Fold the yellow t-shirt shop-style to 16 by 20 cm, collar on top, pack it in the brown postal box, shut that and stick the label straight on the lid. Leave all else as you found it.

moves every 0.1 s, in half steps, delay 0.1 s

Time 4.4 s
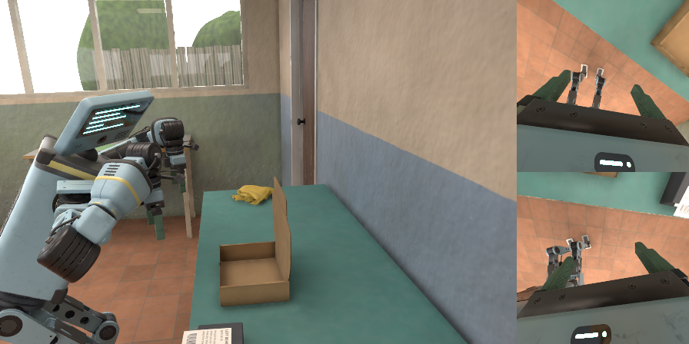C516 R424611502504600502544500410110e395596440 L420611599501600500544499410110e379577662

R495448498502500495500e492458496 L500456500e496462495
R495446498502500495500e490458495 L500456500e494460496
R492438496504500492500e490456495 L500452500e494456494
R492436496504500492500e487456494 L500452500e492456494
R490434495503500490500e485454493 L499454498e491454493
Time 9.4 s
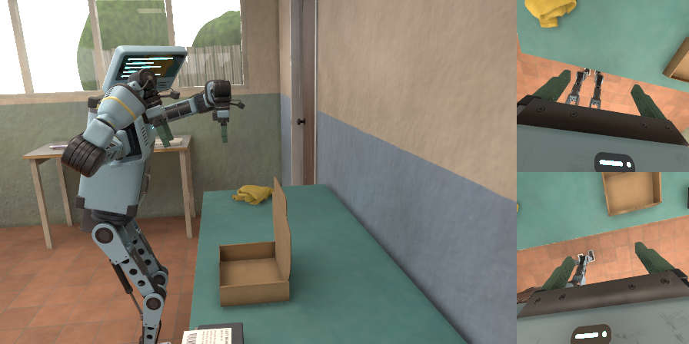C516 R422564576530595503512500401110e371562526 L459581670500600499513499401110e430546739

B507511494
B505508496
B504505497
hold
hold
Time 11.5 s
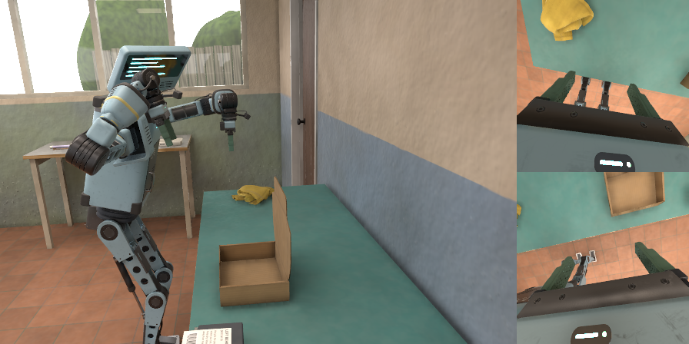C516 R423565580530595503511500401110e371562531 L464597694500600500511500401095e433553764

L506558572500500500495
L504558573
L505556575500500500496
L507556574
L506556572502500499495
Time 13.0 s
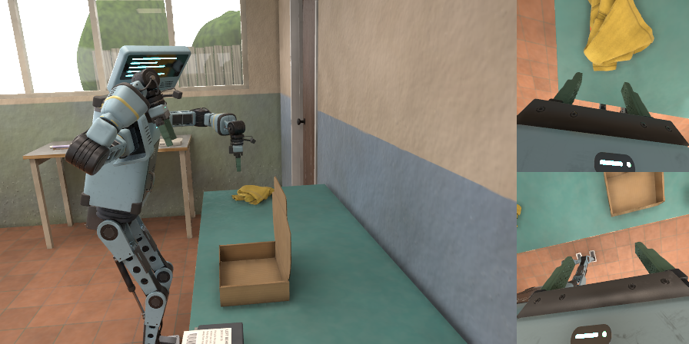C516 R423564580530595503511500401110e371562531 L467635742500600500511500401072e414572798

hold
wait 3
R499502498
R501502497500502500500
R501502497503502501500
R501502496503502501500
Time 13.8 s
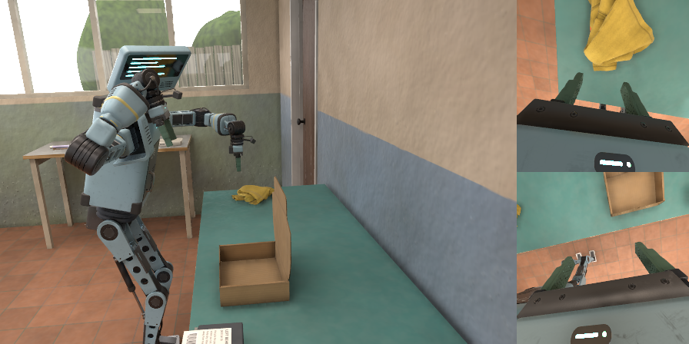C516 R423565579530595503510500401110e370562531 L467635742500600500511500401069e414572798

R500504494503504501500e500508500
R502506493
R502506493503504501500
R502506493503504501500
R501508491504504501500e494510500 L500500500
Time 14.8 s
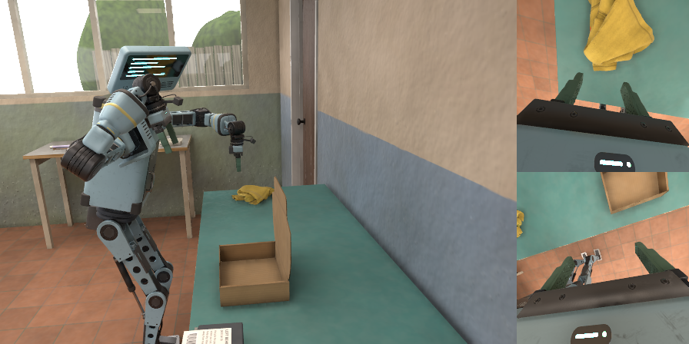C516 R424569575527596508501508400110e366568531 L467635742500600500511500401069e414572798

R505516490507506502500e494520500
R505518490510506503500e489522500
R505522490510506503500e487524500
R506522492510504503500e494526502 Le500498500
R506526494511504502500e496530506
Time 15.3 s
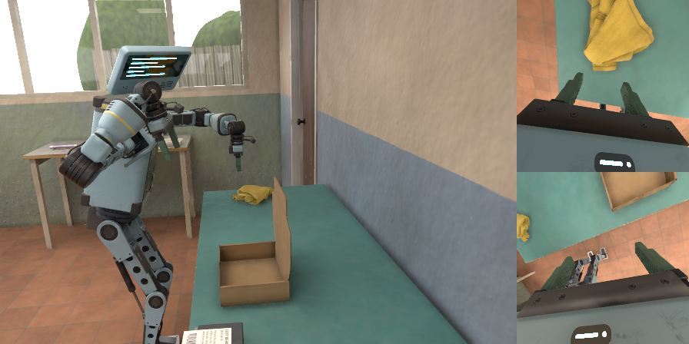C516 R425574572525596514496516401110e364574532 L467635742500600500511500401069e414572798

R509526495511504502500e498532505
R509528497512504504500e499532504
R511528500512504504500e504534505
R514532504514502504500e509536507
R515534507514500504500e509540507
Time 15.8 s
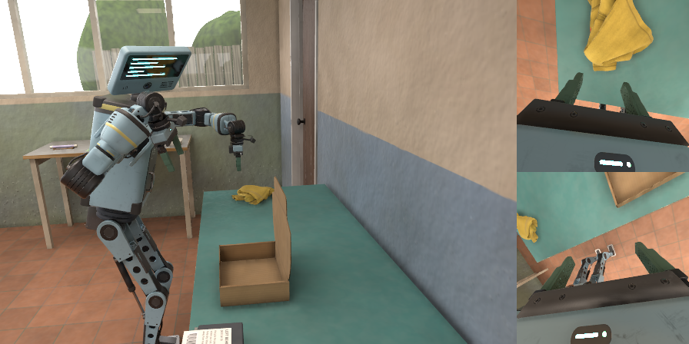C516 R428582571523594525491527404110e365584533 L467634742500600500511500401069e414572798

R517534511514500504500e512538509
R518534515514498504500e514540510
R519534519514496504500e517542511
R521534522514496504500e522540514
R524534527514494504500e526540514
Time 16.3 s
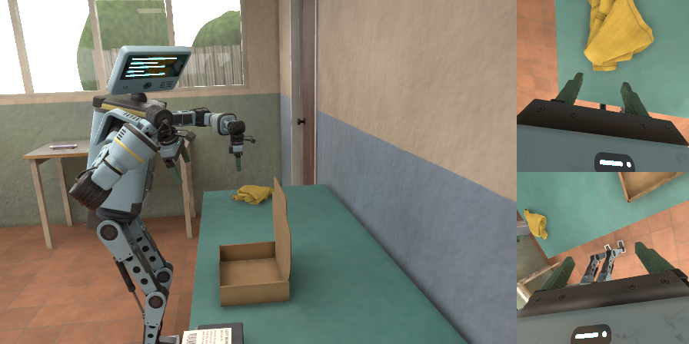C516 R433592576519591538492540409110e369594536 L467635742500600500511500401069e414572798

R526532533514492504500e533538516
R527530539514492504500e536538517
R528526543511490502500e538534518
R529526547511488502500e541532522
R529524553511486502500e544530523
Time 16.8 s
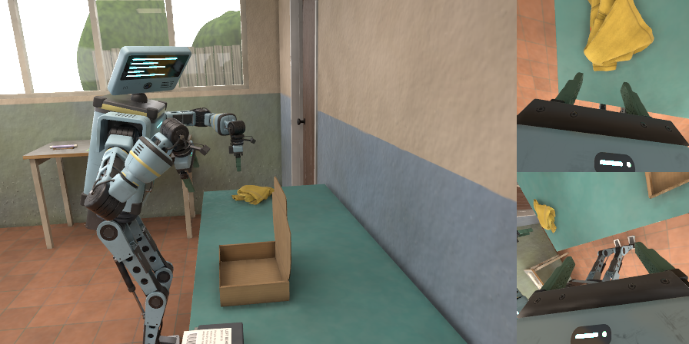C516 R439600585513586549497550413110e377602540 L467635742500600500511500401069e414572798

R529522558510486503500e547528524
R527518560507486502500e549524525
R526514563506484500500e551518525
R525512565506482500500e554516526
R523510566504482499500e554512528
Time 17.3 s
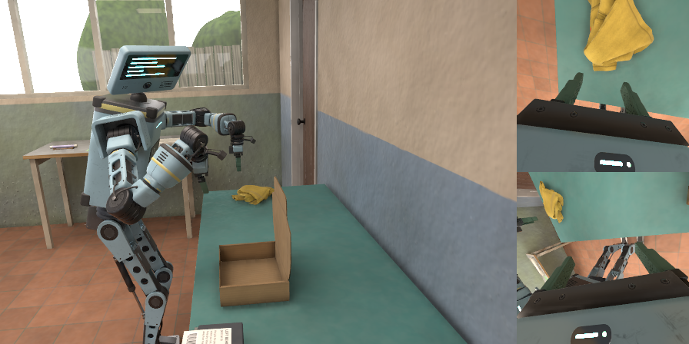C516 R447605601503582557508557418110e390609546 L467635742500600500511500401069e414572798

R519506567502480499500e557506529
R517504568499480498500e557500529
R517504568497480497500e555496530
R513502567497480497500e555490530
R510502564495482498500e552488528
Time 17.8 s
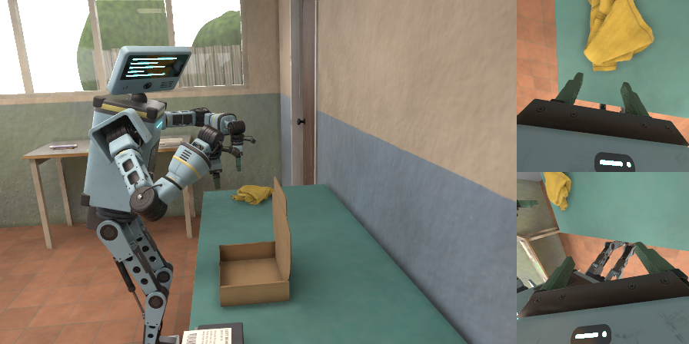C516 R453607620493582557524557421110e406610554 L467634742500600500511500401069e414572798

R509502562494482496500e552484528
R508498559492480494500e550478529
R505500556490482495500e549476530
R503500552490482495500e545474527
R502502548490484495500e543472525
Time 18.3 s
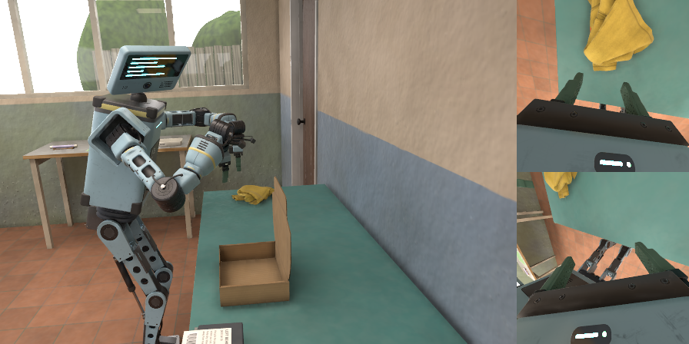C516 R455607638486587548542549423110e423603564 L467635742500600500511500401069e414572798

R503500544488484491500e540468524
R501502540487484492500e538466525
R500504536485486493500e536466524
R500504532487488492500e531464523
R502502525487490492500e528464520
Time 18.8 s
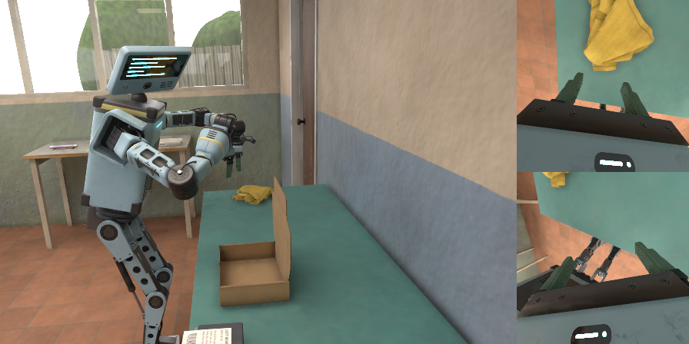C516 R455608648485592535555537425110e432596570 L467635742500600500511500401069e414572798

R503504522485490493500e526464520
R502506518485490493500e524466521
R503502516487490492500e519466517
R502504512487492492500e518466515
R503504509487494492500e515466514
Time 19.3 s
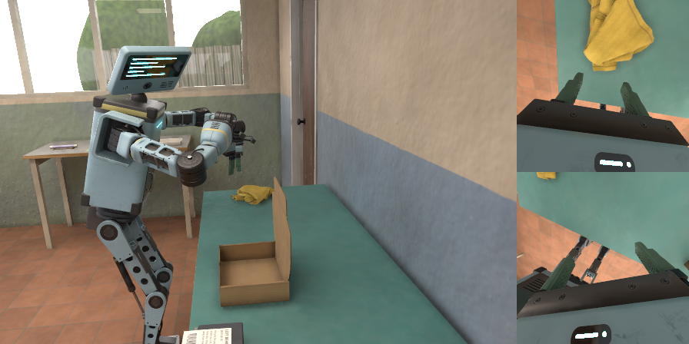C516 R456609654490597521565523427110e439586575 L467635742500600500511500401069e414572798

R505506507487494494500e513470514
R506502506489494493500e511472513
R505504502490496495500e510474511
R504502501490496495500
R504500501492496494500e508478510
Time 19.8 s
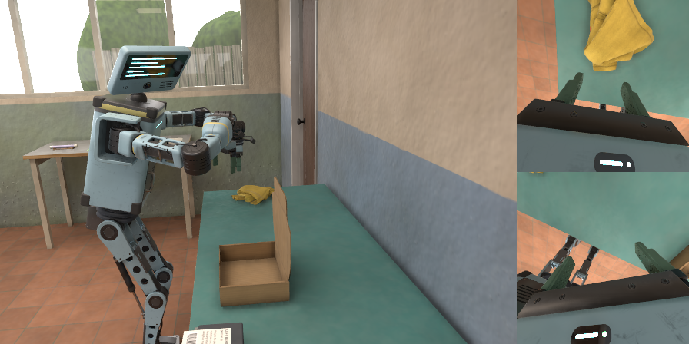C516 R457611656495599509570510429110e443578579 L467635742500600500511500401069e414572798

R504502501492498494500
R504502501492498496500e505482507
R504502501495498498500
R504500499497498497500
Re500490500
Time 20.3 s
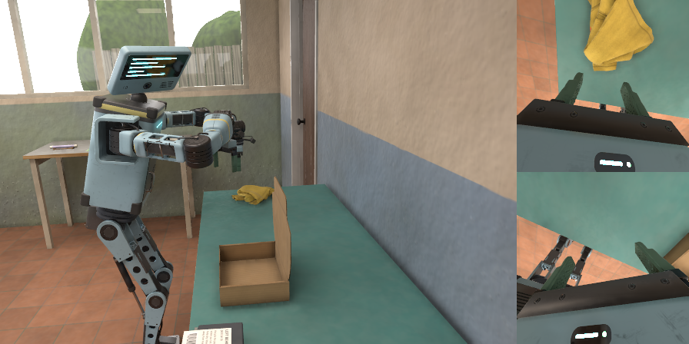C516 R459611656499600501572501430110e444573581 L467635742500600500511500401069e414572798

hold
hold
R500502500498500501500
R502500499
hold
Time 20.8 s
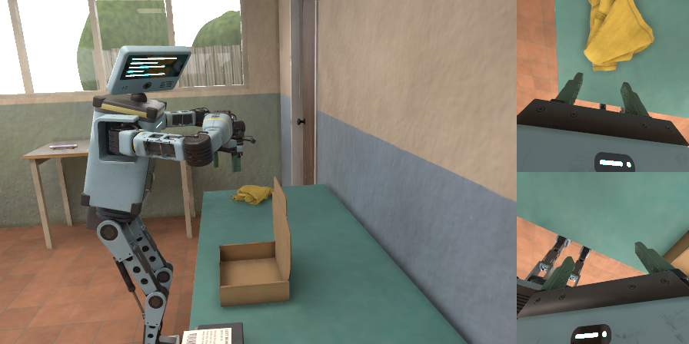C516 R459611656500600500572500431110e444572582 L467635742500600500511500401069e414572798

R501500502 L502500499
R504502511e505490507 L511498500501500497500
R509506526500500500493e509480520 L522496503501500496500
R515510543e515484537 L536494506502500493500
R520512557500500500486 L548492509500500489500
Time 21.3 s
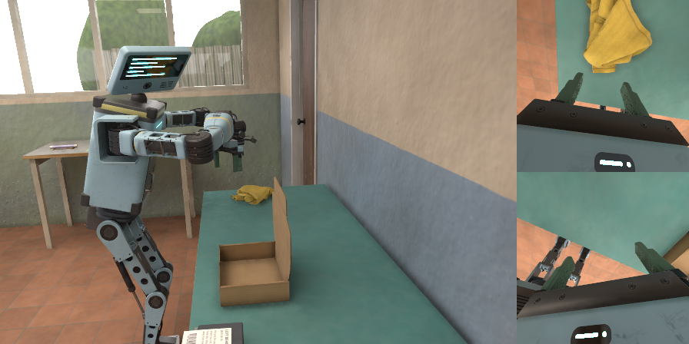C516 R460612658500600500572500431110e446570584 L470634742502600500511500401069e415572797

R524516568 L556492508502500487500
R526516576502500499494 L563488510502500487500
R525518578 L565488509502500487500
R527518577501500497494 L565488511501500485500
R527518577 L565488511501500485500
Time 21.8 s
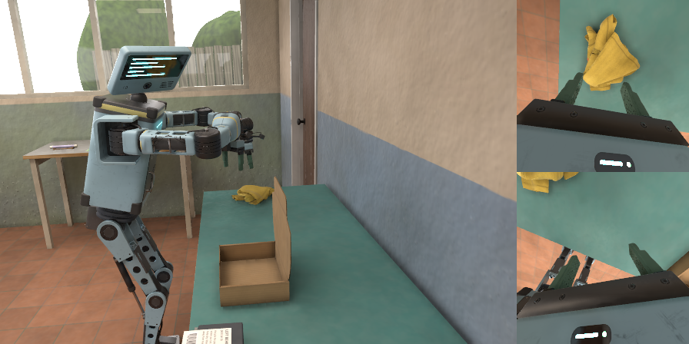C516 R467616677499600500572500431090e451570602 L485632745513599502511500401069e419571793

R527518577500500500494 L563488512503500484500
R527518577 L565488509503500484500
R526518576502500499494e494498580 L565488509501500485500
R525516572 L560488509502500487500
R522514564 L552490509502500489500
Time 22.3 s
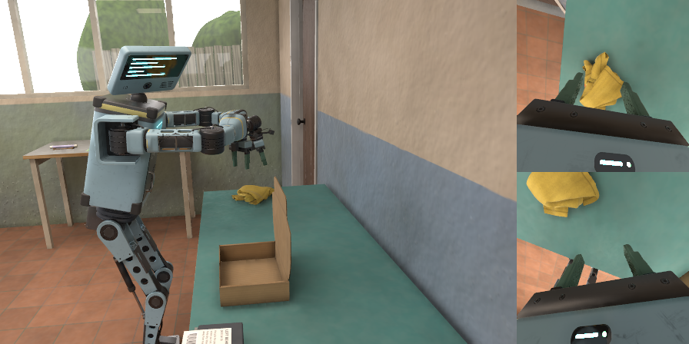C516 R474621698499600500572500431072e451571625 L503628748527596503511500401069e423571787

R517512549 L541492507501500491500
R513508536 L529494505499500492500
R507504519 L515496501
R502500506499500498497
hold
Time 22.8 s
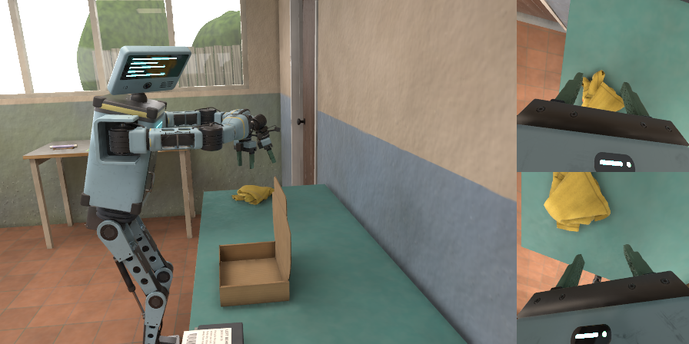C516 R478624711500600500572500431072e448572640 L513626749534594504511500401069e426571783

L500500500
hold
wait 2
R500506500501500502500 L500508500
R500522500e506540500 L500524500501500502500e506518504
R498542501499500503500e515576499 L497544499e510540511
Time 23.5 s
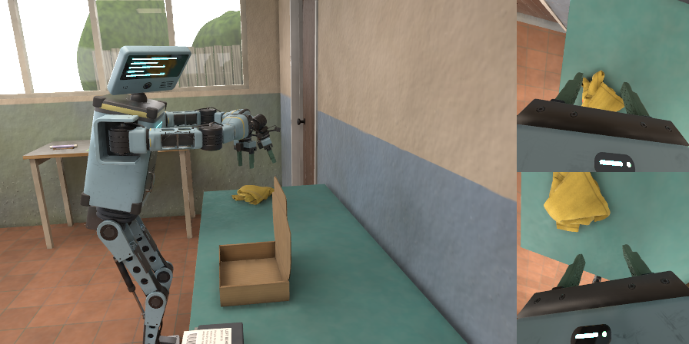C516 R479624710500600500572500431069e448572640 L513627749534594504511500401069e426571783

R499556498e518594498 L498558501501500504500e513558519
R502550499500500500500e516590498 L501550502e511560519
R500548500e513584500 L500544500e508558516
R498540501e511572500 L500538500e507552514
R500536500e510566503 L502534499e505548513
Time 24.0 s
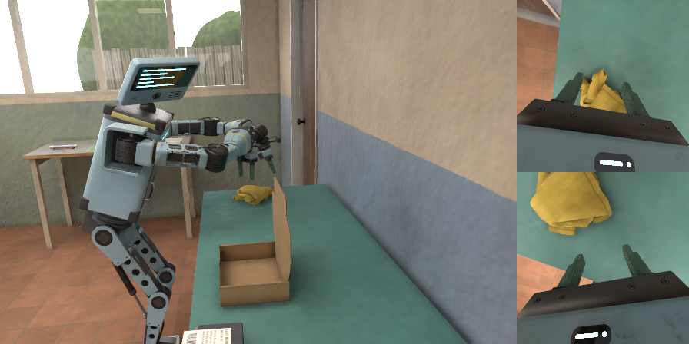C516 R478639710499600500572501431069e452599639 L513643749532595504511501401069e429588787

R502534499e508562504 L500534500e504548511
R500534500e506558504 L500532500499500498500e504546511
R501534502e504558505 L502532499e503544509
R501534502499500498500e504560505 L500532500e505544507
R500534500e502562506 L500532500e505546507
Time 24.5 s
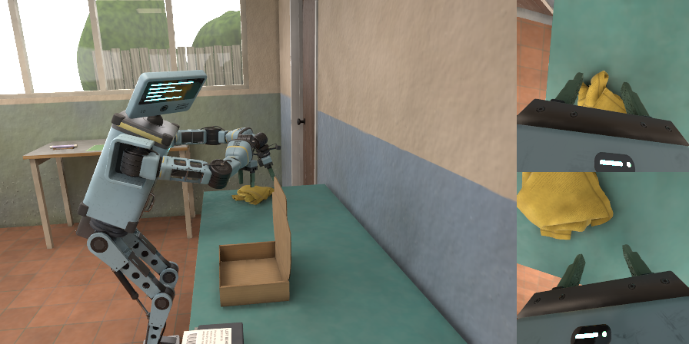C516 R478649711499600500572501431069e454616641 L513652749533594504511500401069e431601790

R502528499501500497500e501560508 L502526499501500497500e505546507
R502518499e497546510 L503514501e502534506
R500504500e494524508 L500502500
hold
hold
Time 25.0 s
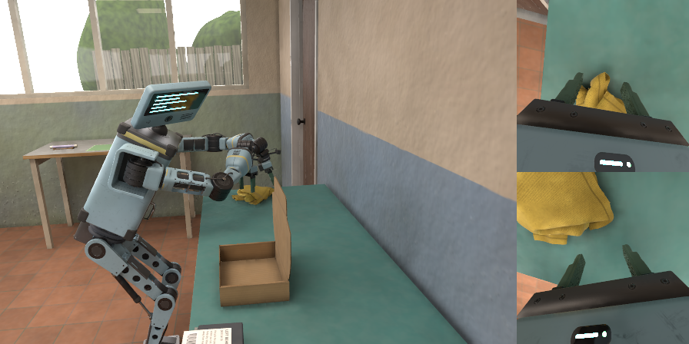C516 R479653711501600501572500431069e453625642 L513656749534594504511501401069e431608791

hold
hold
R506512504500496500491e504492499
R512522511500492500475e506484500
R516530516498488501500e505478502
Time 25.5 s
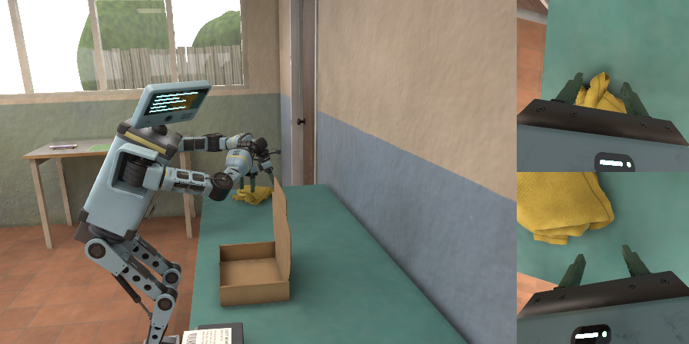C516 R479655711500600501573500431060e453625642 L513656749534594504511501401069e431608791

R517538519498486501489e502480512
R517542519500486500500
R516542516500490500500
R508538512500494500500
R505530509
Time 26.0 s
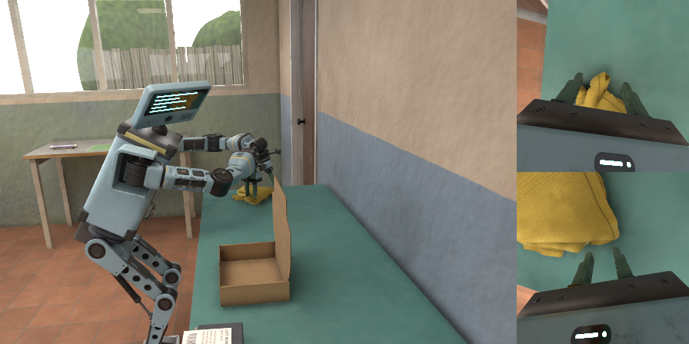C516 R484665715500600499580500440035e453622646 L513656749534594504511501401069e431608791

R504516505
R501506502500500500497
hold
hold
hold
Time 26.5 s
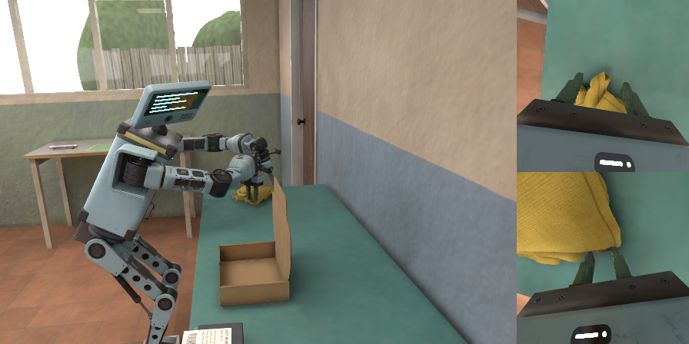C516 R484669717500600499581500441032e452623648 L513657749534594504511501401069e431608791

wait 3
R501502502
R503506503
R504508505
R503510503
R501510502
R500510500
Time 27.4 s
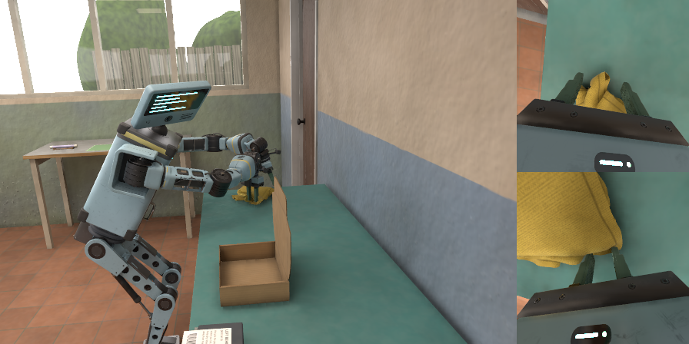C516 R485670717500600499581500441032e452623649 L513657749534594504511501401069e431608791

R500508500
R500510500
R500510500
R500510500
R500508500
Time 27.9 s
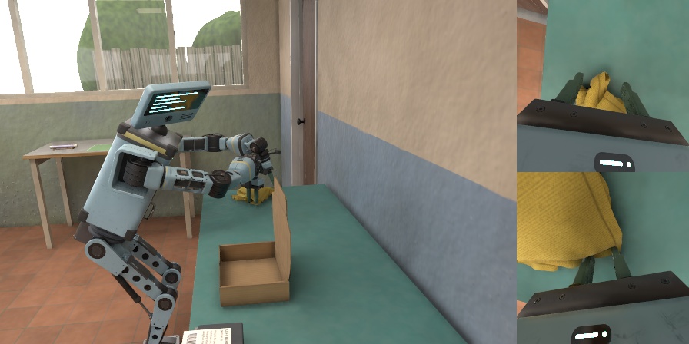C516 R485673717500600499581500441032e451624649 L513657749534594504511501401069e431608791

R500510500
R500500500
hold
hold
hold
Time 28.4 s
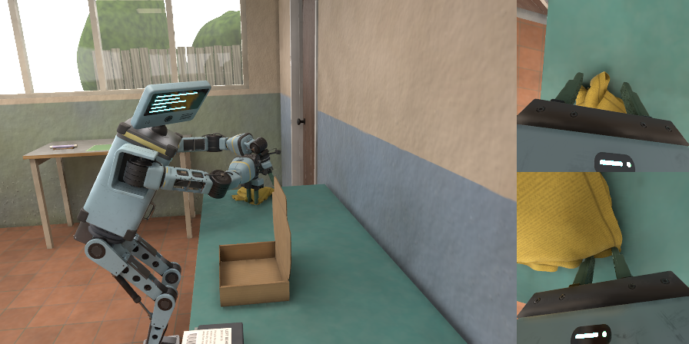C516 R485673717500600499581499441032e451624649 L513657749534594504511501401069e431608791

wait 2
R502502499
R502504499
R500504500
hold
R499506498500500500496
hold
R500506500
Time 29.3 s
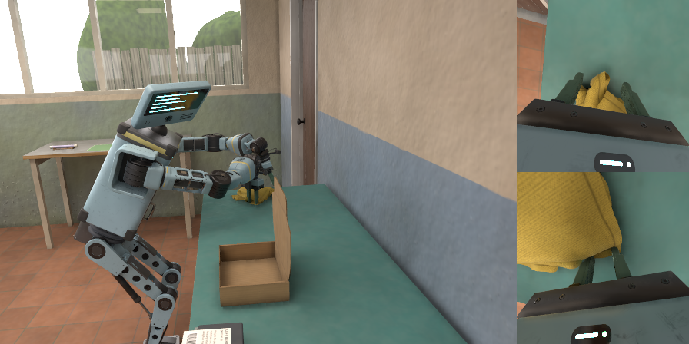C516 R485673717501600499581499441028e451625649 L513657749534594504511501401069e431608791

hold
R500506500501500502495
hold
hold
hold
R498508501500500500495
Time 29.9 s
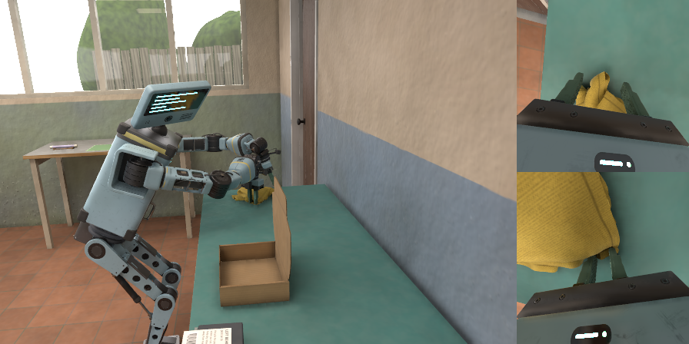C516 R485673717500600500581499441023e451625649 L513657749534594504511501401069e431608791

hold
R498506501
hold
R500506500501500502495
hold
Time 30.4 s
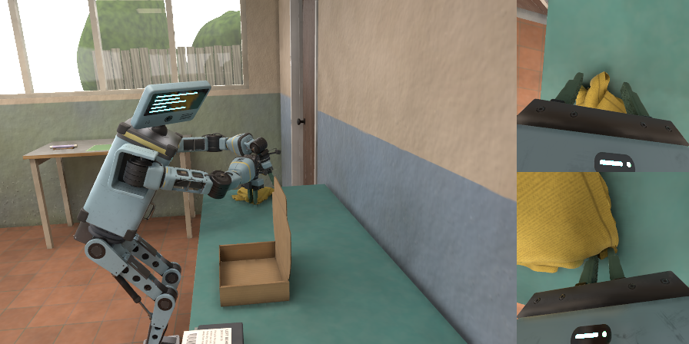C516 R485673717501600500581499441014e451625648 L513657749534594504511501401069e431608791

hold
hold
R498506501501500502496
hold
R497508499498500501497
hold
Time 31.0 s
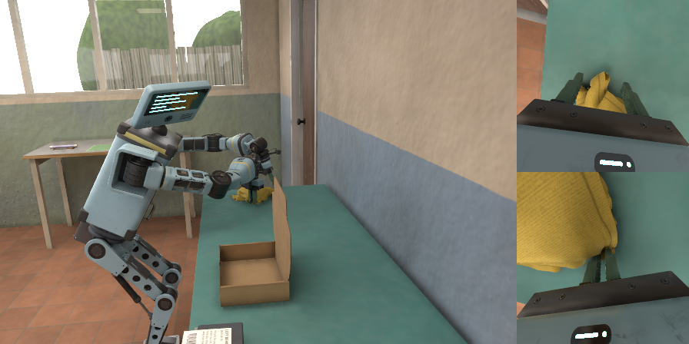C516 R485673717501600500581500441010e451625648 L513657749534594504511501401069e431608791

R498506501
R500506500501500502500
hold
R498506501501500502495
hold
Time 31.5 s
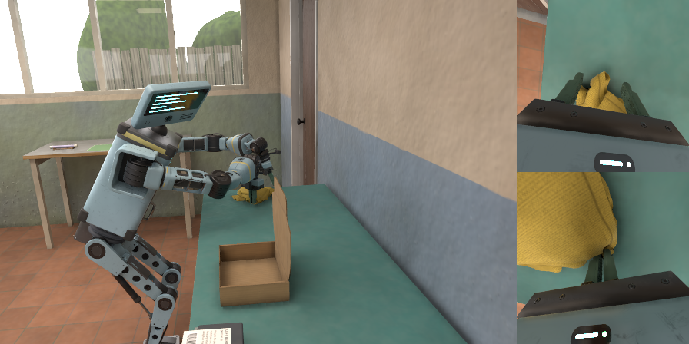C516 R485673717501600500581499441003e451625648 L513656749534594504511501401069e431608791

hold
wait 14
R499498498 L500494500
R501488496 L500486500
R499472492 L500478500
R500460489 L498474501
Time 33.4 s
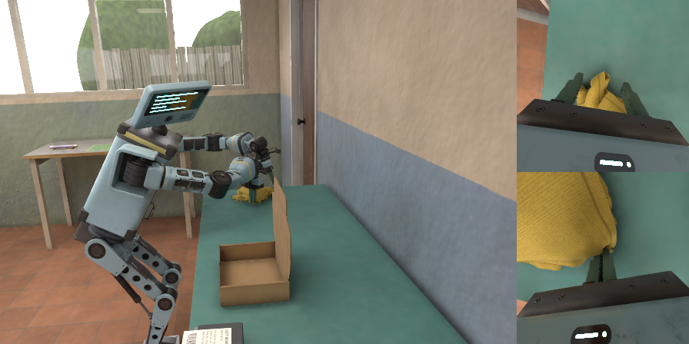C516 R485670716500600500581500441003e452624647 L513654749534594504511501401069e431607791

R502454487501502497500 L492470501499500503500
R500450483501504497500 L485468501500500506503
R500450477503506497500e518478466 L478470499499500509500
R501452472505508496500e523472456 L474472498499500509505
R499458466505510496500e522472448 L471478502500500511500
